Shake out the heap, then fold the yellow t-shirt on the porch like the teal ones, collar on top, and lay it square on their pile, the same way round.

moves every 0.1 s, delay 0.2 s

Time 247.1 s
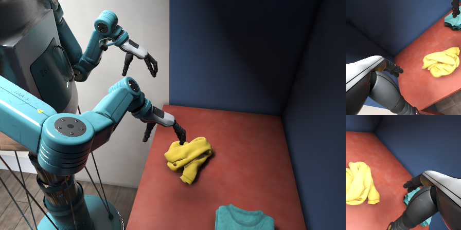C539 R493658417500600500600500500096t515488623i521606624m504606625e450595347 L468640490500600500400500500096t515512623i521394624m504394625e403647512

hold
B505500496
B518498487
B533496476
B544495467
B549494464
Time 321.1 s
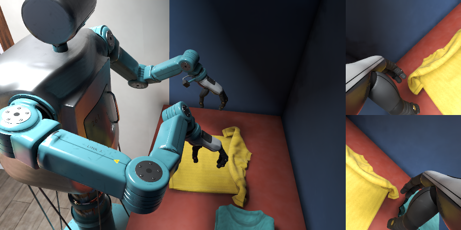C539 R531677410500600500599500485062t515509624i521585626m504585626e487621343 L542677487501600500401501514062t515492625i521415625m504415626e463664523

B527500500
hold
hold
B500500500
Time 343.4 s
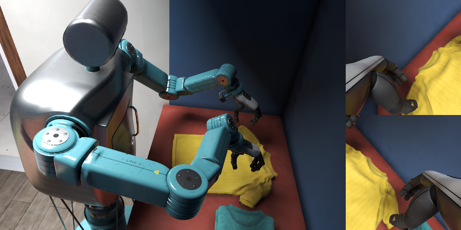C539 R563686412500600500600500500046t515517624i521577626m504577626e508630345 L576686474500600500402500520046t515484624i521423625m504423625e498671511

R508515490500511500500 L507514520500483500500
R508514489500511500500t500501500i500499500 L507515520500483500500t500499500
R508514488500511500500 L507515519500483500500
R508515488500511500500 L507514519500483500500
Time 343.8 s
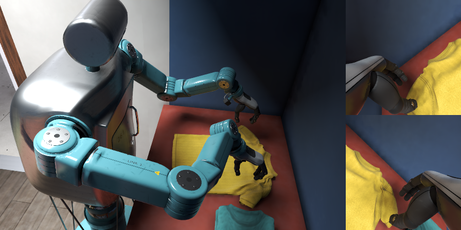C539 R566692408499600500599501486045t515517624i521577626m504576626e507632347 L578692481500600500400500498044t515483624i521423625m504424625e496673511

R508515489500511500500 L506515520501483500500i500501500
R508515490500512500500m500499500 L506515520501483500500
R508514489499512499500 L507515520500483499500m500501500
R508514489499511499500 L507514519500484499500
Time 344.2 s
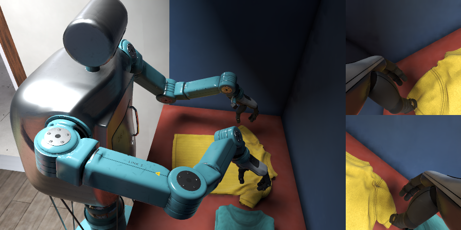C539 R570698403499600500595501469044t515517624i521576626m504576626e507636349 L581698490499600500404499473044t515482624i521424625m504424625e495674510

R506512491500509500500 L505511516501487500500
R504508494500506500500 L503508511501491500500
R502504497500503500500 L502504505500495500500
hold
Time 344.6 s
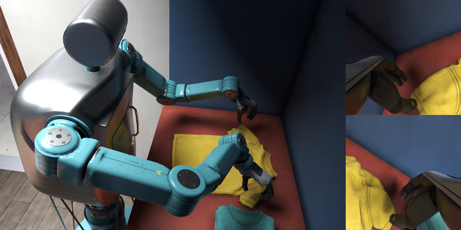C539 R573703399499600500590501455044t515517624i521576626m504575626e507639352 L584703497500600500412500453043t515482624i521424625m504425625e495675507

L500500500
hold
R501501500500501500500 L500501501
R502507497500507500500 L500507501
R503514495500512500500 L500515501
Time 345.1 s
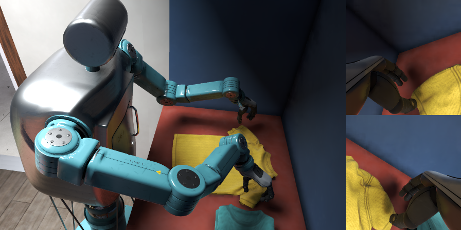C539 R573704398499600500589500454044t515517624i521576626m504575626e507639353 L584704498500600500413500450043t515482624i521424625m504425625e495675507

R502520496500509500500 L500520500
R501521498 L500522500
R500520500 L500519499
R500516500 L500516500
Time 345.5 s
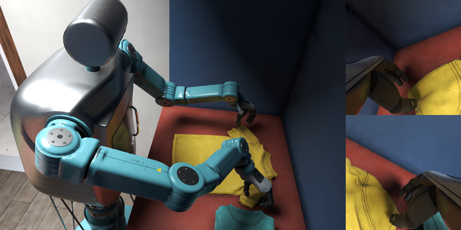C539 R574711397499600500583501444044t515517624i521576626m504575626e506642357 L584711498499600500413499450043t515482624i521424625m504425625e494676506

R500512500 L500512500
R500508500 L500509500
R500504500t500501500 L500505500
R500504500t501501500
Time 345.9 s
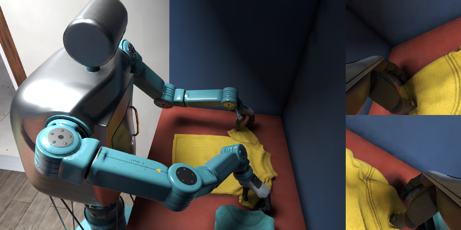C539 R574717397499600500583501444043t515518624i521576626m504575626e505645360 L584717498499600500413500451043t515482624i521424625m504425625e493678505

Lt501499500
hold
Rt501503500i500497500m500497500 Lt501497500i500503500m500503500
R499503500t501504500m500498500 L499503499t501494500i500504500m500502500e499500504
R498503501t502512499i499492499m500496499 Lt502482497i500511498m500506499
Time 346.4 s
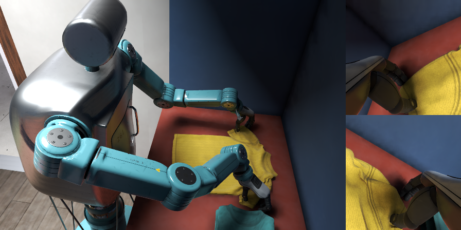C539 R574717397499600500583501444043t514518624i521576626m504575626e505646360 L584717498500600500413500451043t515482624i521424625m504425625e493678505

Rt501504500i500496500m500497500 L498503499t503469491i499519495m500510497
R499504501t501507499i500495499m500497499 L498503499t504463486i499523492m500514496
R498503501t502517496i500488497m500493498 L498501499t503474489i499518494m500512497
R497503501t501502500i500496500m500496500 L499499499t502486494i500513496
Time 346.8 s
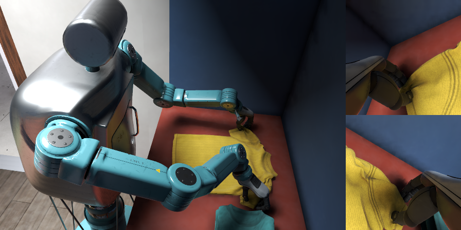C539 R574717397499600501583501444032t515524624i521569625m504571625e505646360 L583718498499600500413499450008t517460620i521440622m504434623e492678506

R498503500t500500501m500497501 L499500499t501488496i500512497m500504500
R498502500t499497502i500500501m500498501 L498500499m500504500
R497502501i500499501m500496501 L497501499t501489496m501505499
R497503501t500500501i500497500m500495500 L498501499t501488496i499513496m501506499
